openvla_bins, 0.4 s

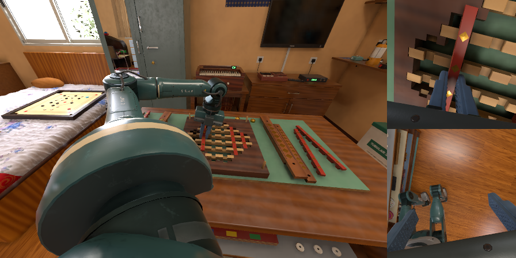R 427 219 -160, 0 82 57, 41 52 -75, 110. L 44 27 629, -17 81 55, 98 20 1, 13. Base. Head 66 35. Camera 1230, 0 -82 -57

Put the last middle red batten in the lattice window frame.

128 128 128 128 128 128 255 129 129 130 130 130 130 17 128 128 128 128 128
